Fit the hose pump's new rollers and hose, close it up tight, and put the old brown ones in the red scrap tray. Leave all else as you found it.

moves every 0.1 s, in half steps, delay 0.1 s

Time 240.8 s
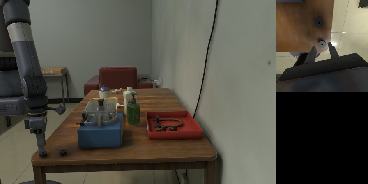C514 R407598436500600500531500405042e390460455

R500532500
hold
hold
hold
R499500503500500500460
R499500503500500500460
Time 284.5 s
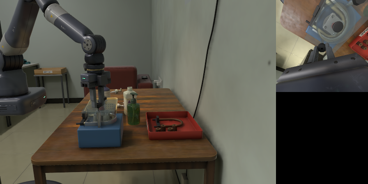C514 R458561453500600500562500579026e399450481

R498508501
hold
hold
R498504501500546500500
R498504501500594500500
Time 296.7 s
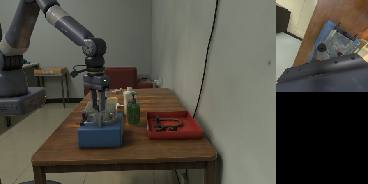C514 R458563453500600500420500561038e400450481

R500500500500386500500
R497498499501388502500
R498498501501386502500
R498498501500388500500
R498498501500386500500
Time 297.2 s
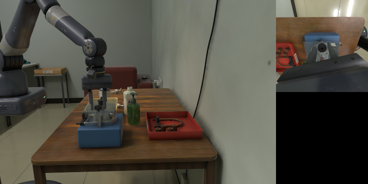C514 R458563453500600500408500461038e400451481

R497498499500388500500
R500500500500388500500
R498500501500386500500
R498498501500386500500
R497498499500386500500
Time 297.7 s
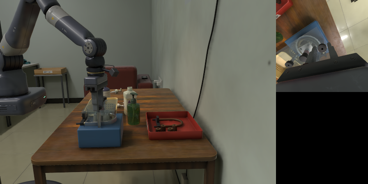C514 R458563453500600500489500401038e400451481

R499498498500386500500
R500500500500386500500
R498500501500388500500
R498498501500386500500
R498498501500386500500
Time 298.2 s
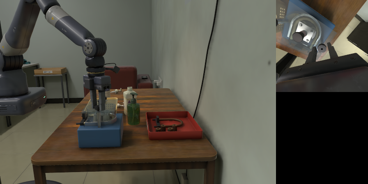C514 R458563453500600500581500442038e400451481

R498498501500386500500
R498498501500388500500
R497498499500392500500
R499500498500434500500
R500500500500476500500
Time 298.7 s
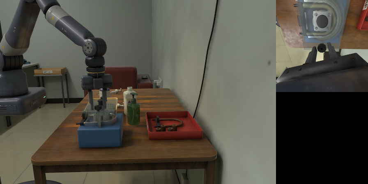C514 R458563453500600500591500541038e400451481

hold
R498498501
hold
hold
R498498501500500500462
hold
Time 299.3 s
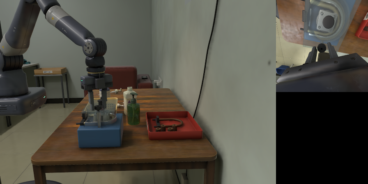C514 R458563453500600500587500550036e400451481

hold
hold
hold
hold
R500500500499526498500
R500500500499572498500
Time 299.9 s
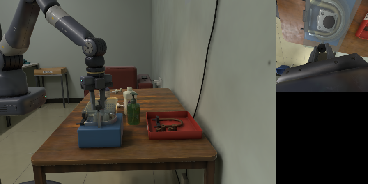C514 R458563453500600500588500548026e400451481

R500500500500602500500
R500500500500612500500
R500500500499614498500
R500500500499614498500
R500500500500614500500
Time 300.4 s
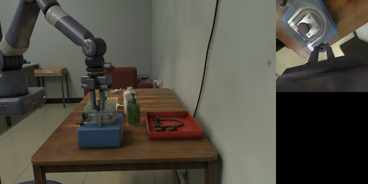C514 R458563453500600500590500456026e400451481

R500500500500612500500
R498500501500612500500
R498500501500614500500
R498500501500616500500
R498500501500616500500
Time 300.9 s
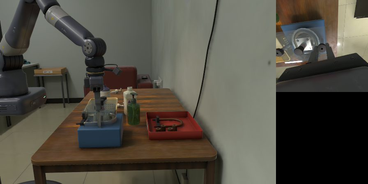C514 R458563453500600500506500400026e400451481

R498500501500612500500
R498500501500612500500
R498500501500614500500
R498500501500614500500
R498500501500614500500
